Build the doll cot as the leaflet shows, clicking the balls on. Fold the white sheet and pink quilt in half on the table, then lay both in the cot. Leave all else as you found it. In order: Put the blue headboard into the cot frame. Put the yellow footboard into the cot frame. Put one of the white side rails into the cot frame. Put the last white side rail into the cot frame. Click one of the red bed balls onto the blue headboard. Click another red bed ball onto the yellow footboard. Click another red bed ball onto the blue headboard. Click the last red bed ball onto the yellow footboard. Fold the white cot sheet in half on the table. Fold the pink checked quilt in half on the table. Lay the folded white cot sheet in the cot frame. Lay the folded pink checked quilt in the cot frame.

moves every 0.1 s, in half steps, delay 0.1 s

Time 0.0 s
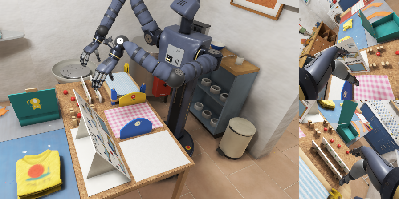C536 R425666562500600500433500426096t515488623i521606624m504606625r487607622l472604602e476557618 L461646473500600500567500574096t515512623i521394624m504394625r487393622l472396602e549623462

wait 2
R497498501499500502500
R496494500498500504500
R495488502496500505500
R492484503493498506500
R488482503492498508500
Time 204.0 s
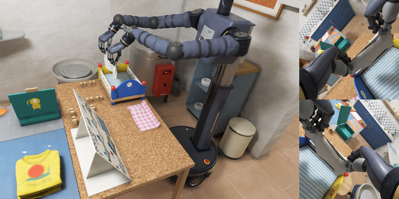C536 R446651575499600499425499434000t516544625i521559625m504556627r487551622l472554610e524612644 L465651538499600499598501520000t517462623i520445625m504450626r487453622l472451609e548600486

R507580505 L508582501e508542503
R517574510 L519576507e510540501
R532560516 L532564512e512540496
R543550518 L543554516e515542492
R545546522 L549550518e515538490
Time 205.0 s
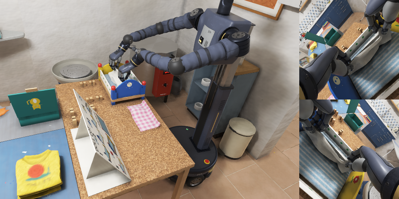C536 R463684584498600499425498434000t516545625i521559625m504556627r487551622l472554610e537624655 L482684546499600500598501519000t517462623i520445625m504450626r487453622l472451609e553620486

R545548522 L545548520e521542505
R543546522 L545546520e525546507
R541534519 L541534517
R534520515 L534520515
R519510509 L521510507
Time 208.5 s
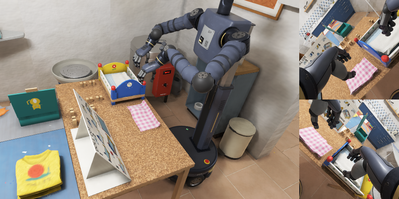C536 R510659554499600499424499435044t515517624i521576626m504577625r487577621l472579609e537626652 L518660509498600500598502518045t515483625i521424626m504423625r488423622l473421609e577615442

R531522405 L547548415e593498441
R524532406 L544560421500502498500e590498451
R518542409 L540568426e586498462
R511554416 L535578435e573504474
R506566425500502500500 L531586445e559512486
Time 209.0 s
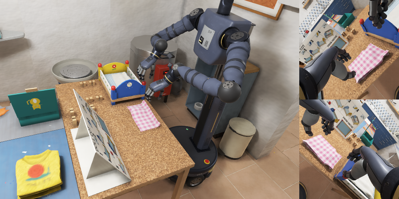C536 R518668528499600499423499436044t515517624i521576626m504577625r487577621l472579609e532638625 L531676487499600500599501517045t515483625i521424626m504423625r488423622l473421609e602614427

R502580443 L523596459e540520497
R501592462 L516598472e523526505
R500600482 L510582485e509528509
R500600498 L503560495
R499584504 L500532500
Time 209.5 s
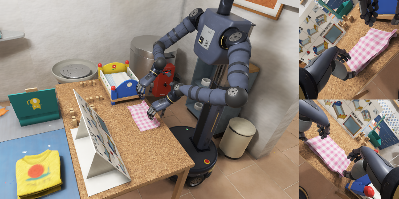C536 R518692516499600500423499437044t515517624i521576626m504577625r487577621l472579609e537646613 L536700478499600500599501517045t515483625i521424626m504423625r488423622l473421609e611620427

R500562502
R500534502
hold
hold
hold
hold
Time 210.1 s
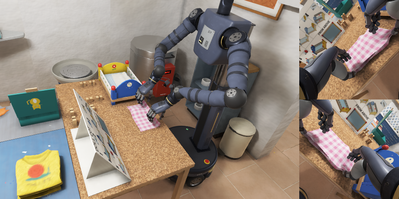C536 R518703516499600499423499437044t515517624i521576626m504577625r487577621l472579609e542650614 L536703478499600500599501517045t515483625i521424626m504423625r488423622l473421609e611622428

R504512501t500503500i500497500m500497500r500497500l500497500 L506512501t500497500i500503500m500503500r500503500l500503500
R509526505t500508499i500495499m500498500 L511526505t500491499i500505499m500502500
R511534505t500502500i500497500m500497500r500498500 L511534505t500497500i500503500m500503500
R509534505t501508499i500495500m500498500 L506532503t500491498i500505499m500503499l500501500
R504528501t500498500i500501500m500499500e504504499 L503528504t500502500i500499500m500501500
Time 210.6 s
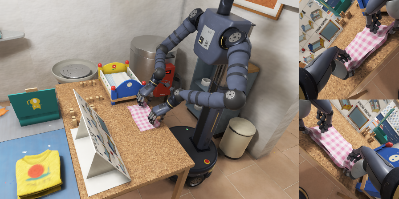C536 R520709517499600499423499437036t515522624i521573625m504574625r487574621l472576609e544652614 L538709479499600500599501517036t515478624i521428625m504426625r488426622l473424609e612624429

R502520500 L500520502
R500510500 L500510500
Rt500498501
L502502500
hold
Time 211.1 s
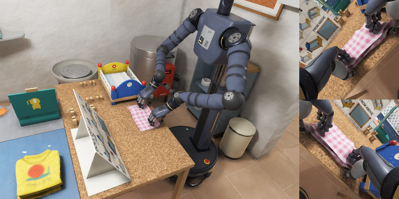C536 R520712517499600499423499437038t515520624i521573625m504573625r487574621l472576609e545653614 L538712479499600500599501517037t515479624i521427625m504427625r488426622l473424609e612627430

hold
Ri500501501 L500504500i500499501m500499501
L500506500
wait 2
Ri500501500 L500508498
hold
Rt500505500i500495500m500496501r500496500l500495500 Lt500497500i500504500m500503500r500504500l500504500
R498504500t500506500i500494500m500495500r500495500 L502506500t500496500i500506500m500505500r500505500l500505500
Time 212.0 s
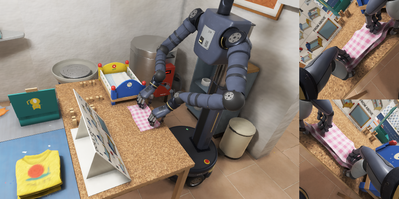C536 R521712517499600499423499437038t515520625i521573626m504573625r487574621l472576609e545653614 L538712479498600499599502517036t515479624i521428626m504428625r488426622l473424609e612627430

R498506500t500506500i500493500m500495500r500495500l500495500 L502506500m500505500r500505500l500505500
Rt500505500i500493500m500494500r500495500l500495500 Lt500497500i500507499m500505500r500505500l500505500
Rt500505500i500493500m500495500r500495500l500495500 Lt500497500i500507499m500505500r500505500l500505500
Rt500505500i500494499m500494500r500495500l500495500 Lt500497500i500502499m500505500r500505500l500505500
Rt500505500i500497499m500494500r500495500l500495500 Lt500497500m500505500r500505500l500505500
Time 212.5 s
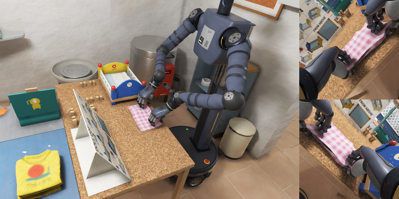C536 R520712517499600498423498437022t515529625i521567627m504566626r487565622l472567609e545653614 L537712479498600499599502517025t515474624i521434625m504434625r488435622l472433609e612627430

Rt500505500m500494500r500495500l500495500 Lt500496500i500499500m500505500r500505500l500505500
Rt500505500m500494500r500495500l501495500 Li500499500m500501500r500505500l500505500
Rt500505500m500494500r500495500l501495500 Lt500496500m500499500r500505500l500505500
Rt500506500m500500499r500495500l500495500 Lt499496500i500499500r500505500l500505500
Rt500506500r500495500l500495500 Lt499496500r500505500l500505500
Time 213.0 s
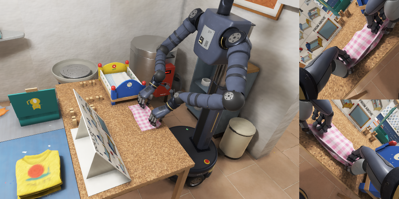C536 R520712517499600499423498436010t515536625i521564626m504559626r487557622l473559609e545653614 L537712479498600499599502517020t515469624i521433625m504436625r488443622l472441609e612627430

Rt500506500r500495500l500495500 Lt500495500i500499500r500505500l500505500
Rt500508499r500495500l500495500 Lt500495500r500505500l500505500
Rr500495500l500495500 Lt500494500r500506500l500505500
Ri500497499r500504500l499500500 Lt500493500i500499501l501505500
Rt501510495i500493498m500498499r500506500l500507500 Lt500492499
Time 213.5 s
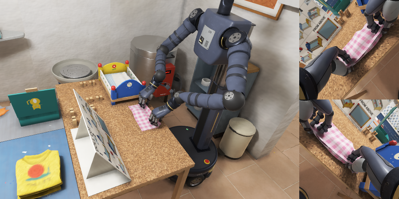C536 R521712517499600499423499436004t515544625i521565626m504561625r487550622l472551609e545653614 L538712479499600500599501517018t515466625i521432625m504435625r487451622l472449609e612627430

Rt502517492i500490497m500496498 Lt500491499i500499500
Rt502518491i499489497m500495498l501505500 Lt500490499
Ri499490497 Lt500489499
Lt501489498
Lt501486495i500506499m500505499r500487500l500487500
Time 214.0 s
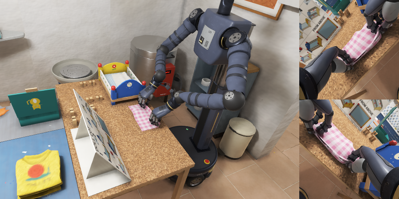C536 R521712517499600499423498436000t516547623i521563625m504560624r487556622l473559609e545653614 L538712480499600500599501517015t514462627i521431625m504435625r488453622l473451609e612627430

Lt502477492i500510498m500507498r500488500l500488500
R498508500t502515493 Lt503472490i500512498m500507498r500492500
R498510500 Lt501482493i500509498
R498510502502500500500
Lt501482492i499510497m501506498r500501500l500501500
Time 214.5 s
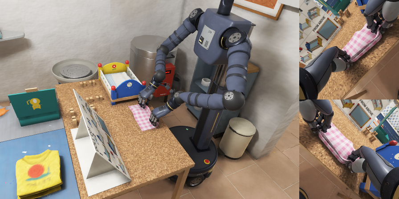C536 R520712517499600498423498436000t516547623i521562625m504559624r487556622l473559609e545653614 L538712479499600500599502517000t516451624i521435625m504439625r487442622l473439609e612627430

hold
hold
R490498499 L491492493
R481484495 L483478490
R474470489 L474466489e489476491
R474460489 L476462489e486472490
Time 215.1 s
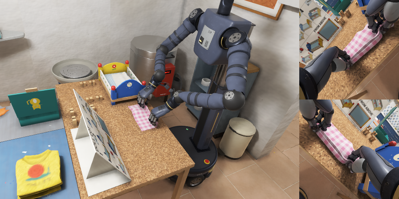C536 R519711517499600499423499436000t516547623i521562625m504559624r487556622l473559609e544652613 L536710478499600500599501517000t516451624i521435625m504438625r487443622l473440609e611626430

R479462491 L479462491
R483468492 L483468494
R489480493 L489480495
hold
R500500500
